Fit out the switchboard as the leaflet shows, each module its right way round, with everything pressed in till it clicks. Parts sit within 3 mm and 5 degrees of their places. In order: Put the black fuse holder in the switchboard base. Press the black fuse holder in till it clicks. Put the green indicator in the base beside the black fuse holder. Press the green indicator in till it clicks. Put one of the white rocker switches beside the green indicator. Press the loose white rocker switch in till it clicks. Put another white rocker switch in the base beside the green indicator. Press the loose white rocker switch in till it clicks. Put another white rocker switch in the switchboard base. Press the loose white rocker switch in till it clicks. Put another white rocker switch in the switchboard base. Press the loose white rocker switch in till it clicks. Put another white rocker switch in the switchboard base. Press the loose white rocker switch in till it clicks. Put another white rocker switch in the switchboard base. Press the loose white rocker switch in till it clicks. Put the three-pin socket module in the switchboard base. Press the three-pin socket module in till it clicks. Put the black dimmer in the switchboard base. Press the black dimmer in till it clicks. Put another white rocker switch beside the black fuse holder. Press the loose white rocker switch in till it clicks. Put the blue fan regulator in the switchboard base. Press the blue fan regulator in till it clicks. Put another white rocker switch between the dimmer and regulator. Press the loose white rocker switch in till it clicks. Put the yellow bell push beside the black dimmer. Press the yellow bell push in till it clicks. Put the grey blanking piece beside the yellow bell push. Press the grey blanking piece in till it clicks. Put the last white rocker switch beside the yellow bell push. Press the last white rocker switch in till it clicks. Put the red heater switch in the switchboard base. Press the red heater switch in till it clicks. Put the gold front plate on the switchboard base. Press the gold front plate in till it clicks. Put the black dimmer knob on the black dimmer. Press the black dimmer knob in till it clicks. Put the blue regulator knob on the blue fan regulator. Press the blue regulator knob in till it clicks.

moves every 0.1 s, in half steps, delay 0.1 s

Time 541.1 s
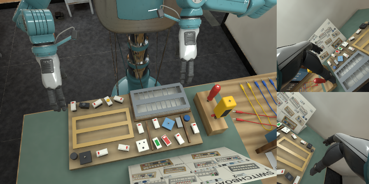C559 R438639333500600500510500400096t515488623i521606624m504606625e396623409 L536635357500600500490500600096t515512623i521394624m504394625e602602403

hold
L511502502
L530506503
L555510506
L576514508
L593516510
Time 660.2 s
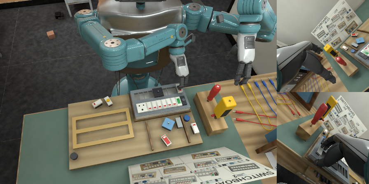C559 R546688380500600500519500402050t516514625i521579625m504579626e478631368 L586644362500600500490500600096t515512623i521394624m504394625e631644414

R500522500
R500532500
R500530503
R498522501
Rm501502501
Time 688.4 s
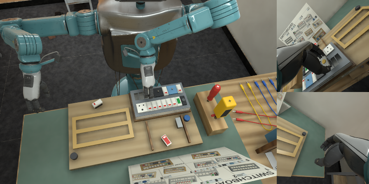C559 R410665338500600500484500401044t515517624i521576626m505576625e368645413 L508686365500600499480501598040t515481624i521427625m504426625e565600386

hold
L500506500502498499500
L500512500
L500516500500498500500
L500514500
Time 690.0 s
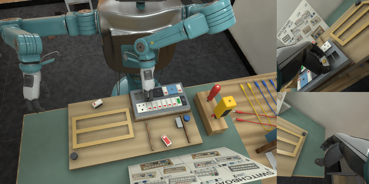C559 R410665338500600500484500401044t515517624i521576626m505576625e368645413 L508693365500600500479500598040t516481624i522427625m505426625e562603383

Lt500502500i500498500m500498500
Lt500501500i500498500m500497500
Lt500502500i500497500m500497500
Lt500503500i500497500m500497500
Li500497500
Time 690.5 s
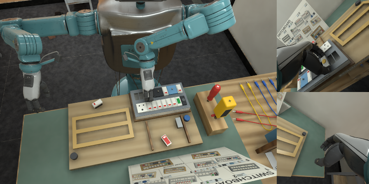C559 R410665338500600500484500401044t515517624i521576626m505576625e368645413 L508693365500600500479500598046t515484624i522424626m505423625e562603383

Lt500501500
hold
L500494500e500490507
L498482501
L498474501t500494500i499506500m500505500
L500474500t500488500i499512500m500511500
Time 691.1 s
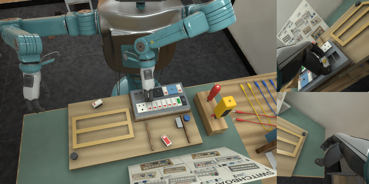C559 R410665338500600500484500401044t515517624i521576626m505576625e368645413 L508691365500600500479500598050t515486624i522421626m505421625e562602384

L500484500t500488500i500513500m500512500
Lt500489500i500506500m500511500
Lt500496500i500505500m500505500
Lt500497500m500503500
L500502500t500493498i500508498m500502499
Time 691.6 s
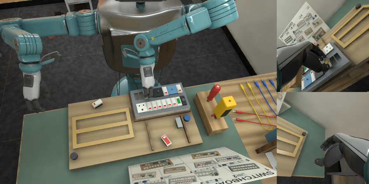C559 R410665338500600500484500401044t515517624i521576626m505576625e368645413 L508688365500600500479500598023t515472625i521433626m505435625e563600386

L500506500t500498500i500501500m500501500
L500508500
L500510500
L500518500i500499500
L500530500
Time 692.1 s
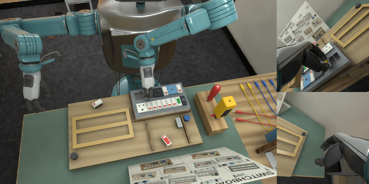C559 R410665338500600500484500401044t515517624i521576626m505576625e368645413 L508689365500600500479500598019t515470624i521436626m505436625e563601385

L501534502
L501530502503500500500m499499501
Lt501500500
L503522500
hold
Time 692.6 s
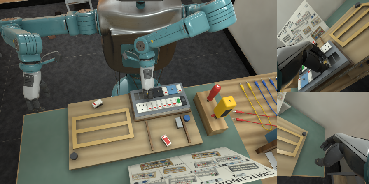C559 R410665339500600500484500401044t515517624i521576626m505576625e368645413 L507691365499600500479500598019t514470624i521436625m504436625e563602384

L503518500
L503500500t502500501
L509480496t502504501i501496501m500495501
L532464473t502511500i501489500m500490500e544482519
L557462449t500515500i500486500m500486500e583500510
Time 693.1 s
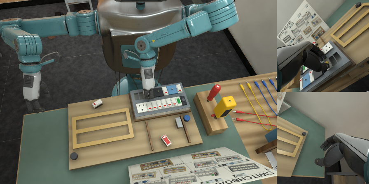C559 R410666338500600500484500401044t515517624i521576626m505576625e368645413 L509689364500600500479500598023t516472625i521434626m504434626e564602384

L577478429500502500500t499514500i500486500m500486500e604528499
L589496418t499509500
L595502416i500496500
L591502419
L585508423
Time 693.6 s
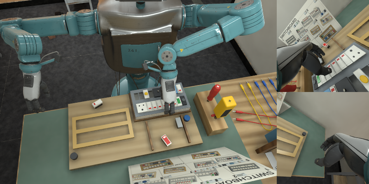C559 R410665338500600500484500401044t515517624i521576626m505576625e368644413 L530685345500600501480499598054t515487625i522419626m504418626e588607387

L573516435499502498500e548528511
L548524457e525520504
L522530479e508518494
L505522494e502512493
L502510499e500504497
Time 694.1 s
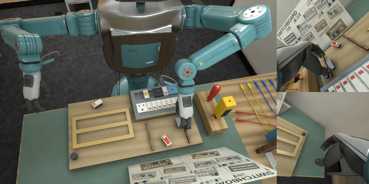C559 R410665339500600500484500401044t515517624i521576626m505576625e368645413 L543691333501600500481500598054t515487625i521419626m504418626e599614388

hold
hold
hold
L500516500
L497532500
L497540500
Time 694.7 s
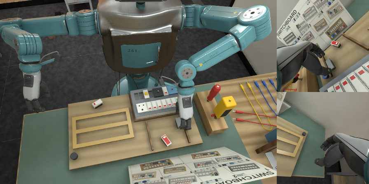C559 R410665339500600500484500401044t515517624i521576626m505576625e368645413 L543692333501600500481500598054t515487625i521419626m504418626e599615387

L499536498t500496500i500503500m500503500
L500524500t500494500i500505500m500505500
L500512500t500494500m500505500
L500504500t500495500i500505500m500506500
Lt500496500i500505500m500506500
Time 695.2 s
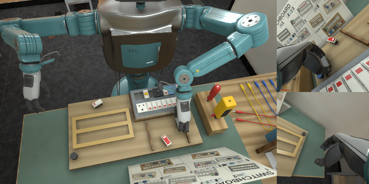C559 R410665338500600500484500401044t515517624i521576626m505576625e368645413 L543700333501600500481500598045t515483625i521423626m504422626e598619384

Lt500493499i499506499m500503499
Lt502475493i499516496m501507497
Lt504460486i499525493m501512496
L500490500t503464487i499523493m501511496
L500470500t503466488i499524493m500513496e501480512
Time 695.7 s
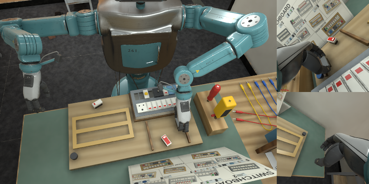C559 R410665338500600500484500401044t515517624i521576626m505576625e368645413 L543700333501600500481500598039t515480624i521426625m504425625e598619384

L498446501t502469490i499522494m500512497e503468520
L495426506t502473492i500519495m500510497e506460528
L480424523t502477494i500516496m500508498e496458525
L456440548t501482496i500513498m500507499e478456517
L437464570t501484497i500511498m500506499e461462504
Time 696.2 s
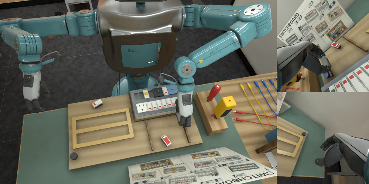C559 R410665338500600500484500401044t515517624i521576626m505576625e368645413 L541686334500600500481500598039t515480624i521426625m504425625e598611389

L427484580t501486497i500510498m500505499e448464497
L423496583t501487498e436468491
L423500583t501484497e427470490
L429504579501498502500t501479495i499513497m501507498e427476490
L437510570t502476494i499515497m501508498e428482491
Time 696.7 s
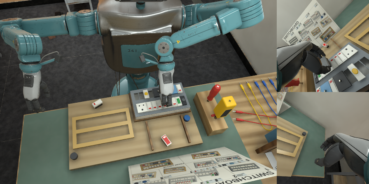C559 R410665338500600500484500401044t515517624i521576626m505576625e368645413 L523681355501600500481501598040t515481624i521426625m504426625e584602389

L454520552t502475494
L475528526t502475494i500516497m500509498
L490526510
L498516501t502476494
L500504500
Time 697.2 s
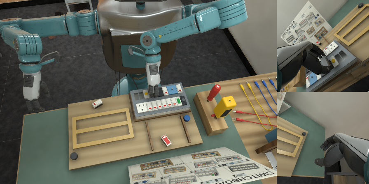C559 R410665338500600500484500401044t515517624i521576626m505576625e368645413 L513686366500600500480500598039t515480624i521426626m504426625e571601386

Lt502479495i499514497m500507498
Lt502480496i499513497
Lt502481496i499512497
L500506500m500506498
L500512500t502481496
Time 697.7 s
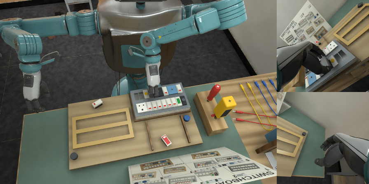C559 R410665338500600500484500401044t515517624i521576626m505576625e368645413 L513687366500600500480500598040t515481624i521426625m504426625e571601386

L500514500t502480495
L502512499t502478495i500514497m500507498
L500512500t502477494
L500514500t502476494i500516497m500508498
L500516500
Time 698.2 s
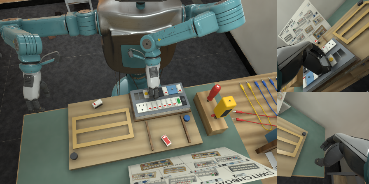C559 R410665338500600500484500401044t515517624i521576626m505576625e368645413 L513690366500600500480500598039t515480624i521426625m504426625e570603384

L500516500
L500512500t502477494i499515496
hold
Lt501479495i499514497m500507498
Lt501478495
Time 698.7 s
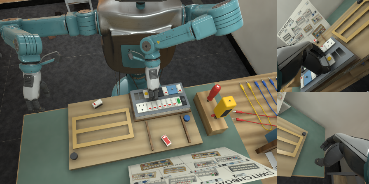C559 R410665338500600500484500401044t515517624i521576626m505576625e368645413 L513693366500600500480500598039t515480624i521426625m504426625e569604383

Lt502476494i500515497m501508498
Lt501488498i500508499m500504499
Lt500501500i500501500m500501500
Li500499500m500499500
Lt500501500i500498500m500498500
Lt500501500i500498500m500497500
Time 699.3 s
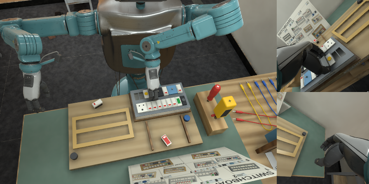C559 R410665338500600500484500401044t515517624i521576626m505576625e368645413 L513693366500600500480500598042t515483624i521425626m504425625e569604383

Lt500502500i500497500m500497500
Lt500504500i500497500m500497500
Lt500503500i500498500m500499500
Lm500499500
hold
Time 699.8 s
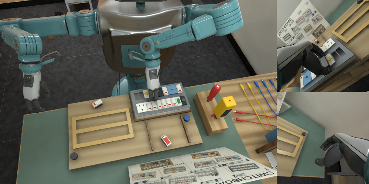C559 R410665338500600500484500401044t515517624i521576626m505576625e368645413 L513693366500600500480500598050t515486624i521421626m504421625e569604383

L500494500
L501482502t500499500
L501476502t500494500i500506500m500506500
L498478501t500488500i500511500m500511500
L497486500t500488500i500512500m500512500
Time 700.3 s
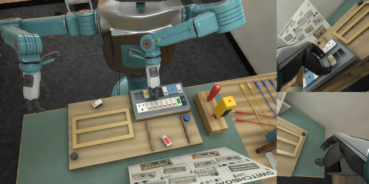C559 R410665339500600500484500401044t515517624i521576626m505576625e368645413 L513689366500600500480500598045t515483624i521424626m504424625e570603384

L500494500t500489500i500506500m500510500
Lt500497500i500506500
Lt500497500
L500502500t500497499i500505499m500502499
L500504500t501488496i499509497m501505498
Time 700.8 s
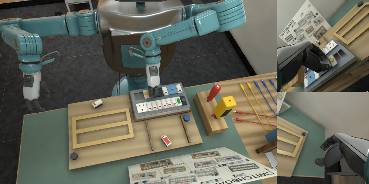C559 R410665338500600500484500401044t515517624i521576626m505576625e368645413 L513688366500600500480500598021t515472624i521436626m504436625e571602385

L500508500t500499500i500501500m500501500
L500510500t500494499i500504499m500502500e492500499
L500518500t501491497i500505498m500503499
L500528500t500503501i500496501m500498501
L500532500t499507502m500497501
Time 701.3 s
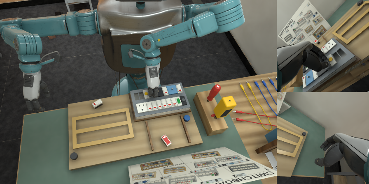C559 R410665339500600500484500401044t515517624i521576626m505576625e368644413 L513690366500600500480500598005t516462622i521444623m504439624e569603384

Lt499511503i500493502m500495502
Lt499511503i500493502m500495502
Lt499513504i500492503m500494503
Lt499515504i501490503m500494503
L501516502t499516504i501489503m500493503
L500498503t499517504i501488503
L491478502502504499500t499520503i501487502m500491502
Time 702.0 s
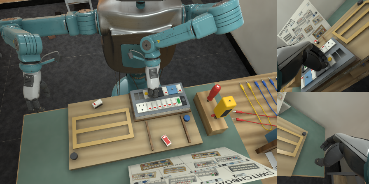C559 R410665339500600500484500401044t515517624i521576626m505576625e368644413 L513692366499600499480501598009t515464623i521441624m504438624e569604383

L460464493502522499500t499521500i500485500m500489501
L423462488500540500500t500510499m500490499e480494503
L395480484500556500500t501507499i499490499m500489499e461506492
L380494480500564500500t501501499i500495499e453522480
L374500479500566500500e452534473
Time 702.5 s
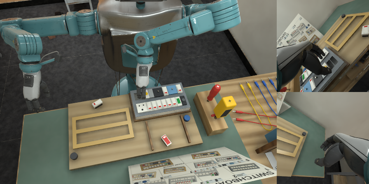C559 R410665339500600500484500401044t515517624i521576626m505576625e368644413 L499685364500600500505500600051t514488625i521421626m504423626e565603384

L373502481498566501500e459562458
L373502481500568503500e464598445
Re501500502 L376504481500568503500e461620444
L386508481500562503500i500501500e456622458
L402514483500552503500e448600477
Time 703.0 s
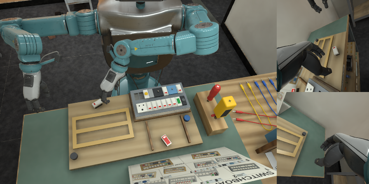C559 R410665338500600500484500401044t515517624i521576626m505576625e368644413 L467685359501600500561499579054t515488624i521418625m504418626e553622373

L436526488498534501500e458564491
L468532494498518501500
L489526498
hold
hold
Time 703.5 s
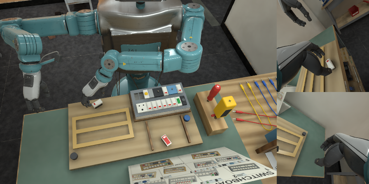C559 R410665338500600500484500401044t515517624i521576626m505576625e368644413 L452691357501600500580499560054t515488624i521419625m504418626e544637370

hold
hold
L502516499e502522496
L502532499e502542493
L500540500e501544494
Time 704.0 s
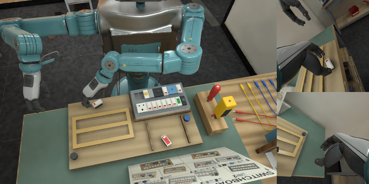C559 R410665339500600500484500401044t515517624i521576626m505576625e368644413 L452693357500600500580500560054t515488624i521419625m504418626e545639370

L500536500t500497500i500503500m500503500e500538497
L500524500t500495500i500505500m500505500
L500512500t500495500i500505500m500505500
Lt500495500i500505500m500506500
Lt500496500i500505500m500505500
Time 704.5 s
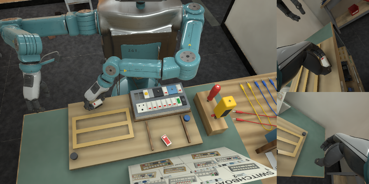C559 R410665338500600500484500401044t515517624i521576626m505576625e368644413 L452700357500600500580500560045t515484624i521424625m504423626e545647369

L500500500t500496500
Lt501484497i499509498m500505498
Lt503467490i499519495m500510496
L500488500t504458485i499525492m500514495
L500468500t503463487i499523493m500513496
L506440501500498500500t503464488i499524493m501514496
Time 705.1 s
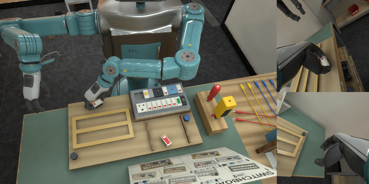C559 R410665338500600500484500401044t515517624i521576626m505576625e368644413 L452699357500600500580500560039t516480624i521426625m504426625e545646369

L514416502500492500500t502468490i500521495m501512497
L542420506500474500500t502474493i500518496m501510498
L578446511500450500500t501479495i500514497m500508498e548446501
L606474515500432500500t501484497i499511498m500507498
L618492517500424500500t500488498i500508499m500506499
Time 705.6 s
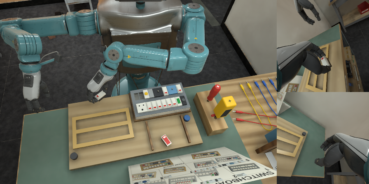C559 R410665338500600500484500401044t515517624i521576626m505576625e368644413 L461682358500600500567500574039t515480624i521426625m504426626e551636369

L620500517502422499500t500490498i500507499m500505499
L620502517502422499500t500488498e545474506
L613504517500426497500t501484497i500510498m500506498e538476507
L604508515500432497500t501480496i499513498m500508498e531458514
Re500500500 L578518511500448497500t502478495i499514497e522450519
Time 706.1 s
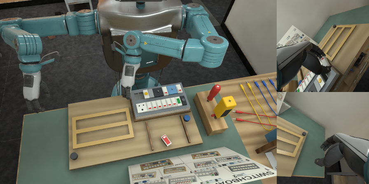C559 R410665338500600500484500401044t515517624i521576626m505576625e368644413 L491681362499600500506500600040t515481624i521426625m504426626e564629370

L548530507500470497500m500508498e508470511
L520530503502486499500i500513497e501494502
L506516501t502479495i500512497
Lt502480496m500507498
hold
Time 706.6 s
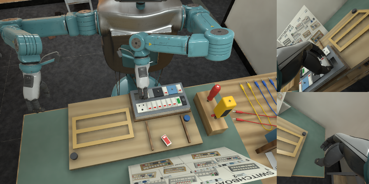C559 R410665338500600500484500401044t515517624i521576626m505576625e368645413 L502686364499600500480500598040t515481624i521427625m504426626e567623372

hold
L502506496
L502512496
L503516498500498500500
L502516499
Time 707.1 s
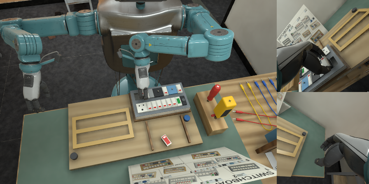C559 R410665338500600500484500401044t515517624i521576626m505576625e368645413 L502688363500600500480500598040t515481624i521427625m504426625e567624372

L500514500
L498514501
L500516500
L500518500t501478495
L500512500
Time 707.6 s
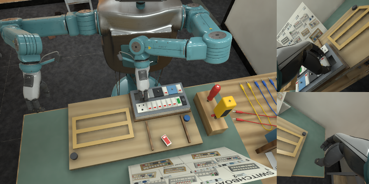C559 R410665339500600500484500401044t515517624i521576626m505576625e368645413 L502691363500600500480500598040t515481624i521427625m504427625e566626371

Lt501477495i499513497m500507498
hold
hold
Lt501488498i500507499m500504499
Lt501500500i501500500m501500500
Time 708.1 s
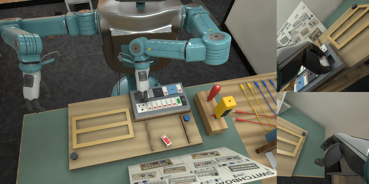C559 R410665339500600500484500401044t515517624i521576626m505576625e368645413 L502693363500600500480500598040t515481624i521427625m504427625e566627371

Lt500501500i500499500m500499500
Lt500502500i500498500m500498500
Lt500502500i500498500m500498500
Lt500502500i500497500m500497500
Lt500503500i500497500m500497500
Lt500502500m500497500
Lt500501500
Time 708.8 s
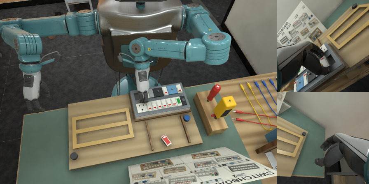C559 R410665338500600500484500401044t515517624i521576626m505576625e368645413 L503693363500600500480500598049t515486624i521422625m504422625e566627371

Li500499500
L500490500
L500470503
L498462507t500499500
L497472512
L496488521
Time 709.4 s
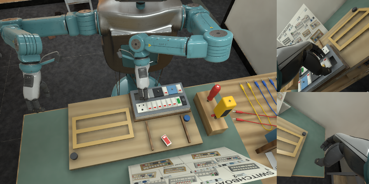C559 R410665339500600500484500401044t515517624i521576626m505576625e368645413 L502687364500600500480500598050t515486624i521421625m504421625e566624372

L492498533
L492504533
L495510524
L498514511
L501514504e493500500
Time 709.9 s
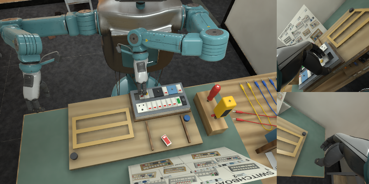C559 R410665339500600500484500401044t515517624i521576626m505576625e368645413 L501688371500600500480500598050t515486624i521421625m504421625e563623372

L500518500
L498528501
L498532501
L501526502
Li500498501
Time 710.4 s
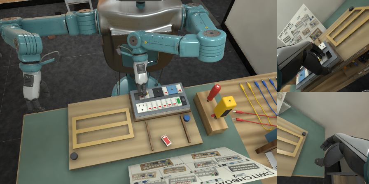C559 R410665339500600500484500401044t515517624i521576626m505576625e368644413 L501691371500600498479502598048t515486624i521422625m504422624e561624372

hold
Lm501498502
L500516500i500497501m501497502
L502498499
L504478492507500500500t500502500i500494501m501494502
L519466458503492500500m501494501
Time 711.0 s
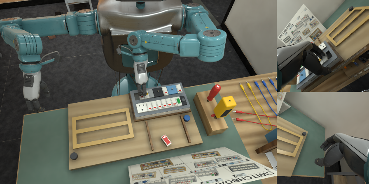C559 R410666339500600500484500401044t515517624i521576626m505576625e368644413 L501690371500600499480501598050t515486624i521420626m504420626e561624372

L535466424503486500500i500499500m500498499
L547482397501482502500m499501499
L555496386500478500500e554508505
L555502384500478500500e544510505
L555500384500478500500e530510503
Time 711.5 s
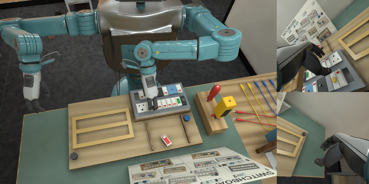C559 R410665338500600500484500401044t515517624i521576626m505576625e368644413 L511685348500600501465499594054t515487624i521418626m504418626e574624373

L555502384499478498500
L555504384497478500500
L551506392497480500500
L545512406497482500500
L527524437497488500500
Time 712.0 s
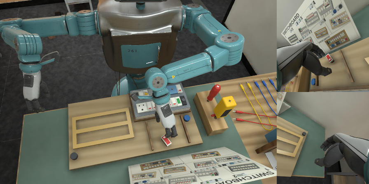C559 R410665338500600500484500401044t515517624i521576626m505576625e368645413 L525686319500600501448499585054t515487624i521418626m504418626e578629372

L512532469e494516495
L503526490
hold
hold
hold
